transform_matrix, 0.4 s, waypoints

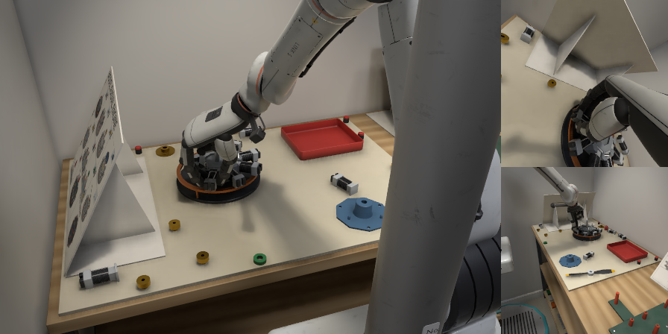R 623 168 73, 18 -4 -98, 42 91 4, 18, tips 21 46 176, 33 86 178, 9 85 177, -15 61 79, -32 59 72. Base. Camera -245 325 628, 82 -24 -52, -29 -96 -2
matrix: -0.890 0.418 0.183 0.623 0.418 0.907 -0.041 0.168 -0.183 0.040 -0.982 0.073; gripper: 0.018; thumb: 0.021 0.046 0.176; index: 0.033 0.086 0.178; middle: 0.009 0.085 0.177; ring: -0.015 0.061 0.079; little: -0.032 0.059 0.072
base: 0.000 0.000 0.000

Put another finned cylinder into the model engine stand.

matrix: -0.892 0.420 0.166 0.623 0.420 0.907 -0.035 0.168 -0.165 0.039 -0.986 0.073; gripper: 0.017; index: 0.034 0.086 0.178; little: -0.030 0.059 0.073
